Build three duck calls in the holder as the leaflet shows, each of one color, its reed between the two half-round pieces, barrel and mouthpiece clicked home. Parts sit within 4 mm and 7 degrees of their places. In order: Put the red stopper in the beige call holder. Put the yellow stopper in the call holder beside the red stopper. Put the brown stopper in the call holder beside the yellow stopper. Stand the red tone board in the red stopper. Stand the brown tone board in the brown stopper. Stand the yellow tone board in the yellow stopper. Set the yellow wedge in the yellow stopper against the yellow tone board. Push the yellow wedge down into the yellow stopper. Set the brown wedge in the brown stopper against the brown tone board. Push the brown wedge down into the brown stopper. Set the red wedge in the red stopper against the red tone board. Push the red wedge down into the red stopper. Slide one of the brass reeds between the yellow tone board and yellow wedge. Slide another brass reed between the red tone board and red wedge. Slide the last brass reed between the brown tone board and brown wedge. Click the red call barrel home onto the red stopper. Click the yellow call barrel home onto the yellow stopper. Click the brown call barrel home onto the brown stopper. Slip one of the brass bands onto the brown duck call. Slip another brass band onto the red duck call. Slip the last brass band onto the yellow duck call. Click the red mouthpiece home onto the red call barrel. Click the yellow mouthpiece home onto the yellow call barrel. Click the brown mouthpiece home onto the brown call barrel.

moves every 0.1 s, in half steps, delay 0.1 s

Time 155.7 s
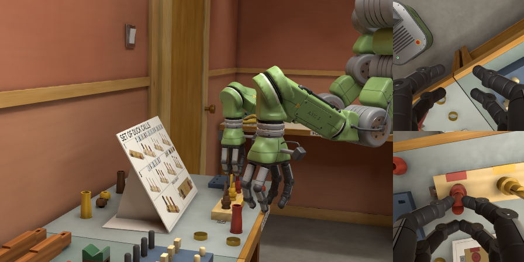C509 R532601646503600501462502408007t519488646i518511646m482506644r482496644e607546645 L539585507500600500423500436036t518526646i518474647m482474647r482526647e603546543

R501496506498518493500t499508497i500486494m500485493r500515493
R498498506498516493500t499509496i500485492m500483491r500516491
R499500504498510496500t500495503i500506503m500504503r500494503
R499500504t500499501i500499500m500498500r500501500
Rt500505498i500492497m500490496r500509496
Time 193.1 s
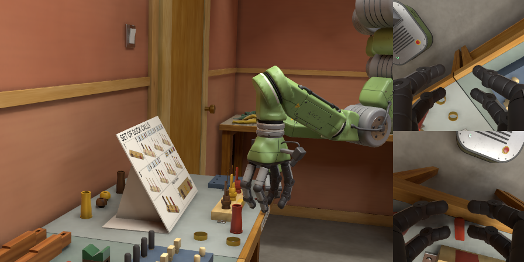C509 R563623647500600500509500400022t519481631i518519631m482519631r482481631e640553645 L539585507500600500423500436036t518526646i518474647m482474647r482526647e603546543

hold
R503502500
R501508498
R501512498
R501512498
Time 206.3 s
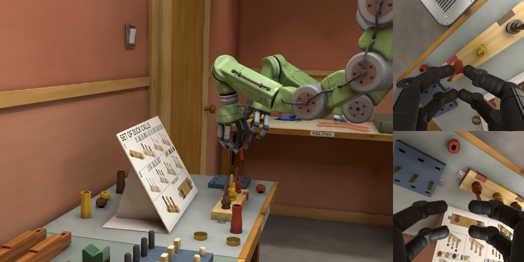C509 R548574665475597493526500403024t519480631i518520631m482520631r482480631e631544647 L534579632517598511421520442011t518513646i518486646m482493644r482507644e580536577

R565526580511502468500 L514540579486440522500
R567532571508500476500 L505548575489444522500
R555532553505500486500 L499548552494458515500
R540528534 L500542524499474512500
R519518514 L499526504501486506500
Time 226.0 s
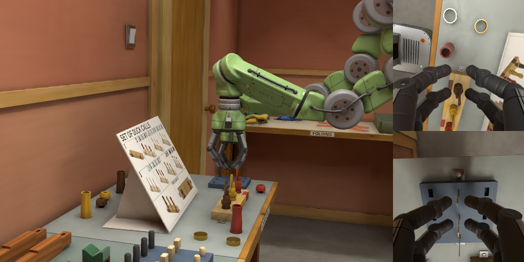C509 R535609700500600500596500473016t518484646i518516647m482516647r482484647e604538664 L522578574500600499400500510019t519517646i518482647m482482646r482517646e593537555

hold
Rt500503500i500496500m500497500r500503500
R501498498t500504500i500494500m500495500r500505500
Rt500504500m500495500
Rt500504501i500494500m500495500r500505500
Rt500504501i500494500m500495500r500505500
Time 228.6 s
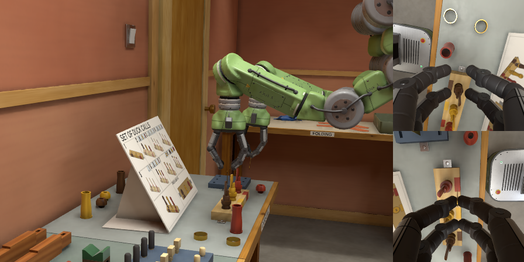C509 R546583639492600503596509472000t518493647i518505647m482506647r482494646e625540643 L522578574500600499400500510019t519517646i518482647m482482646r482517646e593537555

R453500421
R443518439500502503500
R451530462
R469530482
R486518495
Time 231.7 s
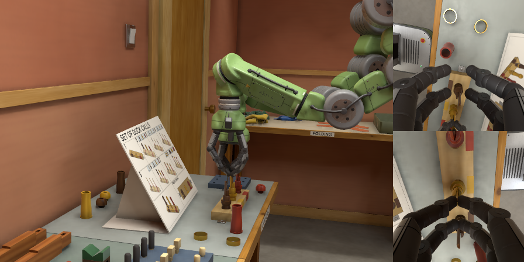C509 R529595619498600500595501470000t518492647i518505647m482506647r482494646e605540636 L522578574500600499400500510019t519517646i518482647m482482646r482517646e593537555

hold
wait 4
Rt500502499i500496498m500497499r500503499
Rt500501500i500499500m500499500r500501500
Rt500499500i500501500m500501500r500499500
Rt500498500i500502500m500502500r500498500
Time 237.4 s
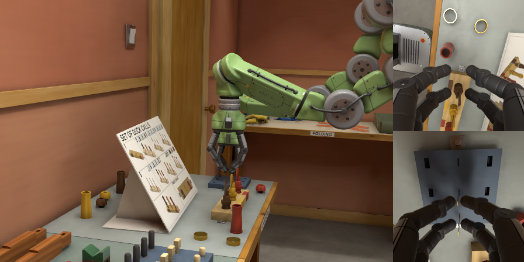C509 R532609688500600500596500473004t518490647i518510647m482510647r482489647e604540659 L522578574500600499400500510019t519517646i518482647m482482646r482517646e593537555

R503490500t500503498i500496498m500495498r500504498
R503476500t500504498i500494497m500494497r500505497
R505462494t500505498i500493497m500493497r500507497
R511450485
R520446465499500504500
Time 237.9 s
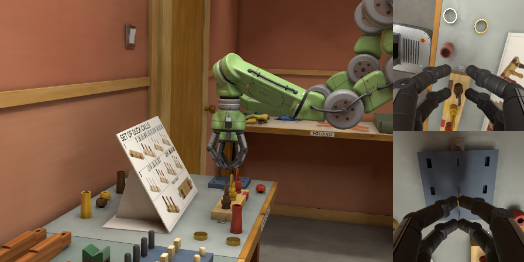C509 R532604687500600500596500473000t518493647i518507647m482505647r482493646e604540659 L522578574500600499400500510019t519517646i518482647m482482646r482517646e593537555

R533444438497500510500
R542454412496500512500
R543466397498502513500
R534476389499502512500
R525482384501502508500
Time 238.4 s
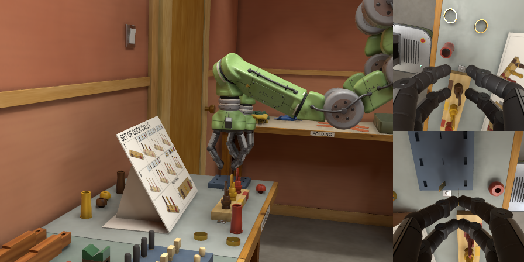C509 R540592670491600499596509472000t518494647i518507647m482506647r482493647e619542650 L522578574500600499400500510019t519517646i518482647m482482646r482517646e593537555

R511482387505502504500
R497480392507502500500
R486482411504500501500
R476488441503500502500
R479496467
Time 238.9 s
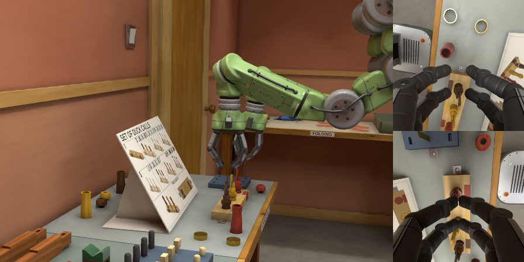C509 R541587643486599504595514472000t518494647i518507647m482506647r482493647e625543644 L522578574500600499400500510019t519517646i518482647m482482646r482517646e593537555

hold
hold
hold
hold
R496502502498504499500
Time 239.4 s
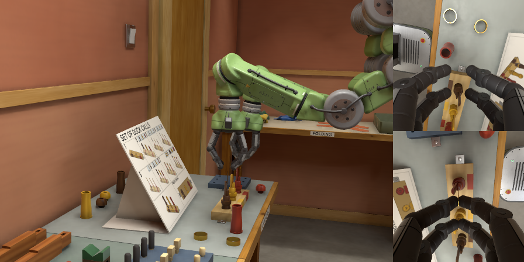C509 R538586639486599505595515471000t518494647i518507647m482506647r482493647e622543643 L522578574500600499400500510019t519517646i518482647m482482646r482517646e593537555

R491506506497506498500
R491508506
R492508504498502499500
R496510502500500497500
R499512502500500497500
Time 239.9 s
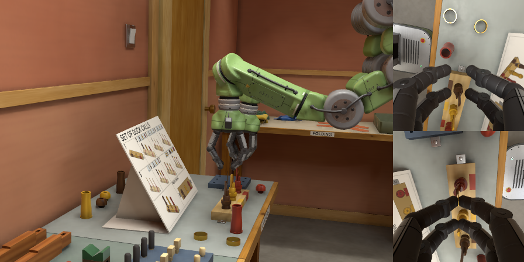C509 R536588640487599503594513468000t518494647i518507647m482506647r482493647e619543643 L521578574500600499400500510019t519517646i518482647m482482646r482517646e593537555

R500512500498500496500
R500512500496500492500
R499512502497500490500
R498512503496500492500
R499510502498500493500
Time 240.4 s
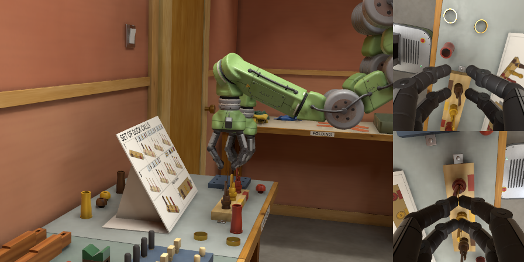C509 R535592640493600501595507468000t518494647i518507647m482506647r482493647e616542643 L522578574500600499400500510019t519517646i518482647m482482646r482517646e593537555

R500508500498500496500
R503508500500500497500
R503508500
R503504500
hold
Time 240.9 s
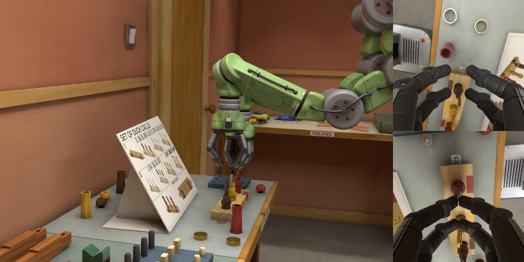C509 R535594640497600500595502468000t518494647i518507647m482506647r482493647e613542643 L522578574500600499400500510019t519517646i518482647m482482646r482517646e593537555

hold
Rt500502499i500496499m500497499r500503499 L503498482500494500500
Rt500499500i500499500m500499500r500501500 L503496462502486501500
Ri500501500m500501500r500499500 L501498441503476500500
Rt500499500i500502500m500502500r500498500 L495502425503468500500
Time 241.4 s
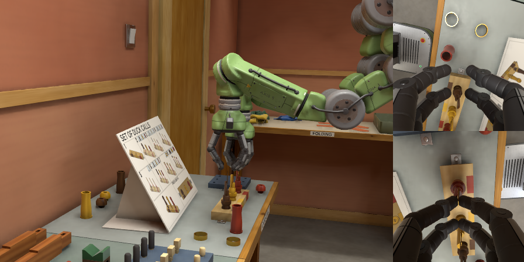C509 R535595640497600500595503468000t518493647i518507647m482506647r482493647e613542644 L522578571500600500400500505019t519517646i518482647m482482646r482517646e594537554

R501494498t500498500i500503500m500502500r500498500 L489502420500470500500
R502486501t500497500i500503500m500503500r500497500 L485500425497478500500
R501474508t500492499i500508499m500509499r500492499 L488498442497488500500
R499468522 L494498461
R495480551500498500500r500495500 L500498480
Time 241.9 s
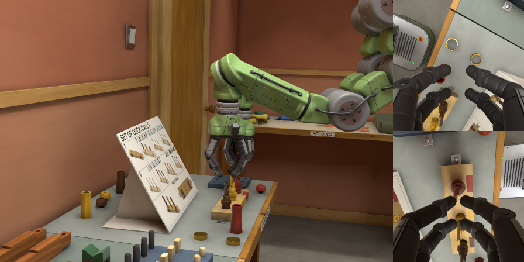C509 R535592641497600500595503468007t518489647i518511647m482510647r482489647e613541644 L519579552500600501401500484019t519517646i518482647m482482646r482517646e593537550

R489502579498496499500i500502500 L502498494497500500500
R480520595500496497500m500501500
R474532597501496498500
R478540595501494498500
R487542589501496498500
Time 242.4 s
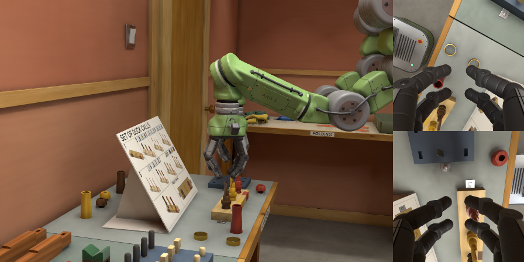C509 R531593660499600499596501471016t518484646i518516647m482516646r482484647e607540649 L518578549500600500401500483019t519517646i518482647m482482646r482517646e593537549

R496536569503498500500
R503528544
R505516521502498501500
hold
hold
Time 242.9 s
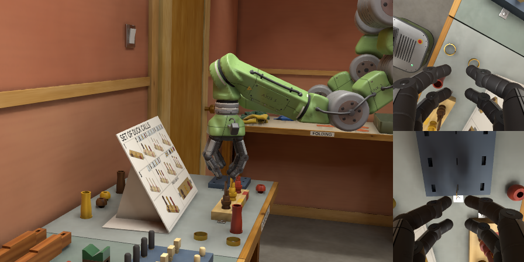C509 R529602675500600500596500473016t518484646i518516647m482516646r482484647e603540655 L518578549500600500401500483019t519517646i518482647m482482646r482517646e593537549

hold
hold
hold
L503498502
hold
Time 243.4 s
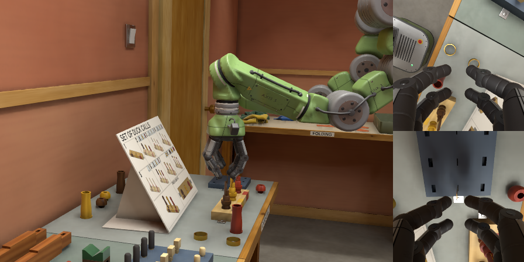C509 R529602675500600500596500474016t518484646i518516647m482516646r482484647e604540655 L518579549500600500401500483019t519517646i518482647m482482646r482517646e593537549

hold
hold
R502514501 L502500501
R500528500
R500532500
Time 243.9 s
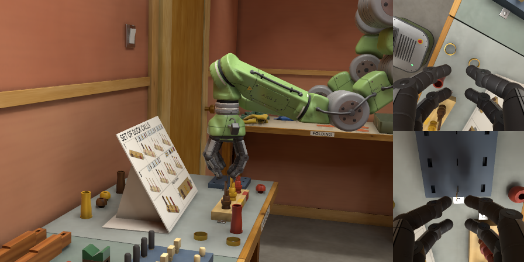C509 R529604676500600500596500474016t518484646i518516647m482516646r482484647e604540655 L518579550500600500401500483019t519517646i518482647m482482646r482517646e593537549

R501524498
R503514500
hold
hold
hold
Rt500504500i500495500m500495500r500506499
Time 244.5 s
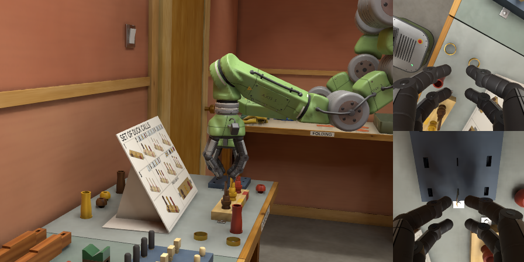C509 R529609675500600500596500474016t518484646i518516647m482516646r482484647e603541655 L518579550500600500401500483019t519517646i518482647m482482646r482517646e593537550

hold
Rt500504500i500495500m500495500r500505500
R503498500t500504500i500495500m500495500r500504500
Rt500504500i500495500m500495500r500504500
Rt500504500i500495500m500495500r500505500
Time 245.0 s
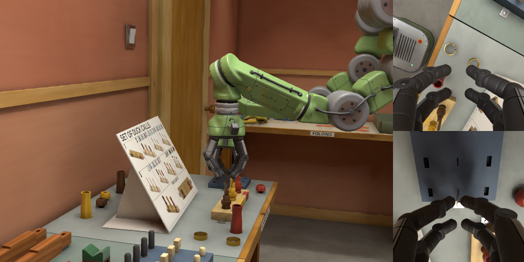C509 R529609675500600500596500474005t518489646i518510647m482510647r482490647e603541655 L518579550500600500401500483019t519517646i518482647m482482646r482517646e593537550

Rt500504500i500495500m500495500r500505500
Rt500504500m500496500
R502492501t500501500i500497499m500498499r500502499
R502478501t500502498i500494497m500494497r500505497
R501468496t500502498
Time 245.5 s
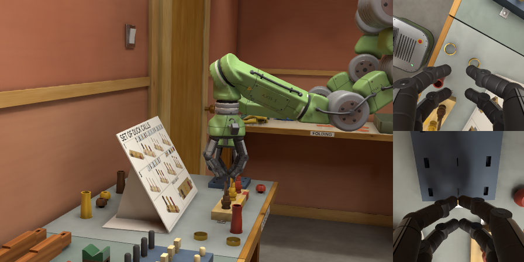C509 R529608676500600500596500474000t518492647i518507647m482507647r482493647e603541655 L518579550500600500401500483019t519517646i518482647m482482646r482517646e593537550

R501468486t500505498i500493497m500493497r500507497
R496468465i500494498
R490466439502500501500
R489466417503498502500t500504499r500506498
R490466406505498504500
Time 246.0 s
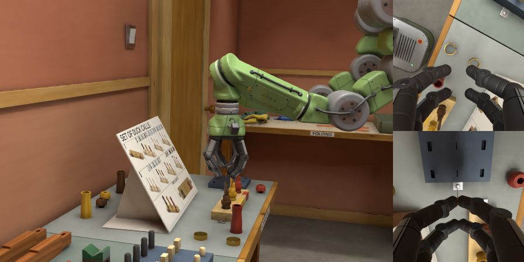C509 R527599666499600501596501474000t518493646i518506647m482506647r482494646e604540652 L518579550500600499401500483019t519517646i518482647m482482646r482517646e593537550

R494464399505498506500
R502464400505496506500
R514462403504496505500e516492467 L503498500
R527460406504496505500e526492472
R543462410501496506500
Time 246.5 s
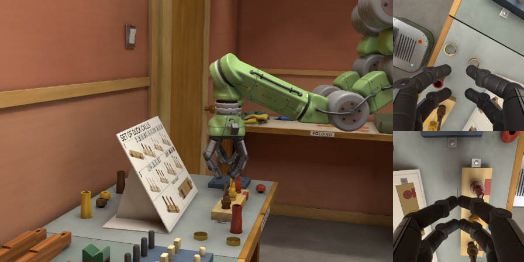C509 R527590640494600506597508477000t518493647i518506647m482506647r482494647e607539643 L518579550500600500401500483019t519517646i518482647m482482646r482517646e593537550

R556464420501496506500
R554470423499496504500
R538478424499496502500
R511490421497496500500
R482500413494496501500
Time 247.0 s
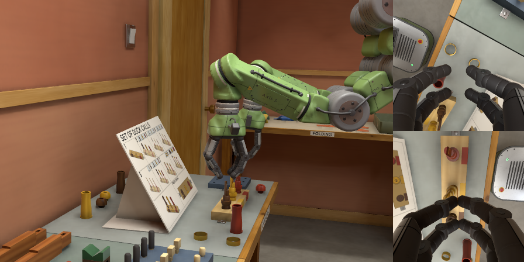C509 R538582619489599507597512480000t518493647i518506647m482506647r482494647e616539638 L519578550500600500401500483019t519517646i518482647m482482646r482517646e593537549

R460508412
R451512415497498500500
R455514430497498500500
R465514452
R480512476
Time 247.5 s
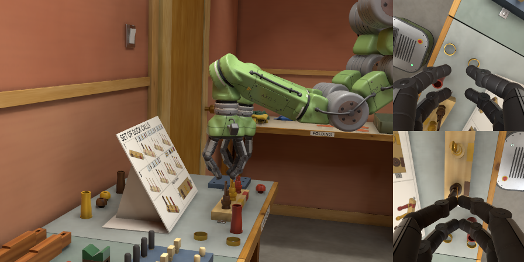C509 R528585598489599504598511482000t518493647i518506647m482506647r482494647e604536628 L518579549500600500401500483019t519517646i518482647m482482646r482517646e593537550

R493506492
hold
hold
R503498502499500502500
hold
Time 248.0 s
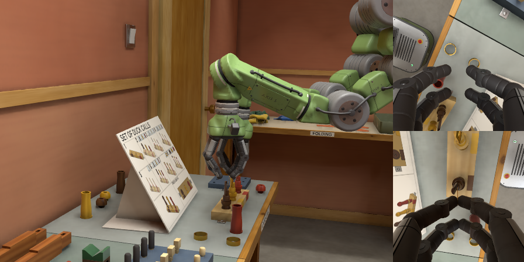C509 R526586596489599504598512482000t518493647i518506647m482506647r482494647e602536626 L518579550500600500401500483019t519517646i518482647m482482646r482517646e593537550

hold
R496504502498504496500
R489508505498508493500
R488508506499508494500
R492508504
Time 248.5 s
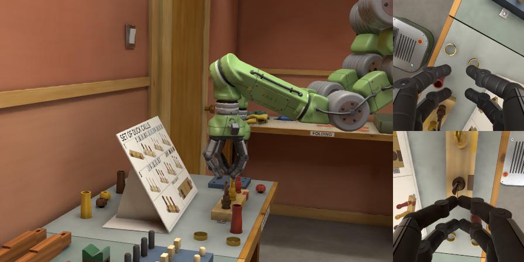C509 R524587596492600503597509479000t518493647i518506647m482506647r482494647e600535626 L518579549500600500401500483019t519517646i518482647m482482646r482517646e593537549

R498510503498500499500
R500512503498500496500
R500510503498500493500
R499510502498500493500
R499512502498500493500
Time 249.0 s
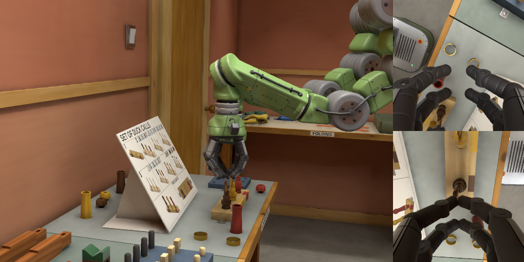C509 R523590596495600502597505478000t518493647i518506647m482506647r482494647e597534626 L518579549500600500401500483019t519517646i518482647m482482646r482517646e593537549

R499512502497500490500
R500510503
R500508503498500496500
R503508502
R503508502
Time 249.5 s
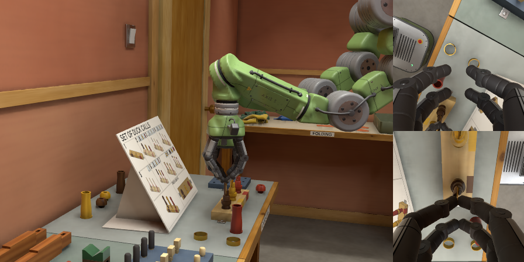C509 R522594596502600500597498478000t518493647i518506647m482506647r482494647e593533626 L518579549500600500401500483019t519517646i518482647m482482646r482517646e593537550

R503504502500500500500
hold
hold
Rt500502499i500497499m500497499r500503499 L509496519502486504500t500506500i500494500m500494500r500506500
Rt500501500i500499500m500499500r500501500 L517496535502472507500t500512500i500489500m500489500r500512500
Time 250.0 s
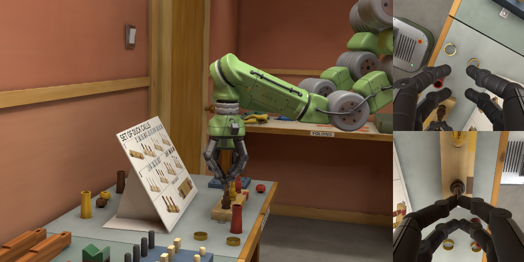C509 R523595597502600500597498478000t518493647i518506647m482506647r482494647e593533626 L518579550500600500402500482019t519517646i518482647m482482646r482517646e593537549

Rt500499500i500501500m500501500r500499500 L523504547506456509500t500515500i500486500m500486500r500515500
R504496501t500498500i500502500m500502500r500498500 L528514550509444511500i500489500m500489500
R503490500t500497500i500502500m500502500r500498500 L529526541511438513500t500505500
R503480502t500497500i500503500m500503500r500497500 L529538531512436511500
R505464511t500494500i500508500m500507500r500493500 L523546527513436509500
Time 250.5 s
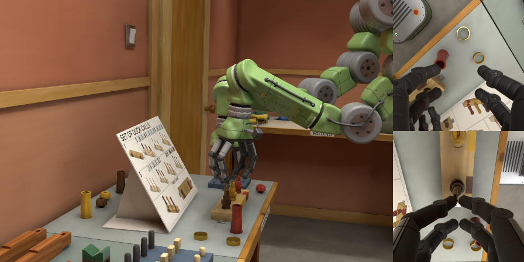C509 R523594596502600500597498478002t518490647i518508648m482509647r482492647e593533626 L524583561489599504420494441049t519533647i518467647m482468647r482533646e602545551

R510450527500502500500i500507499 L516550526511436508500
R519448556500506500500 L506548532512438507500
R529454586498510499500 L500546537512440507500
R536466603498512499500 L499540532511454505500
R537476609498514499500 L501534518506468505500
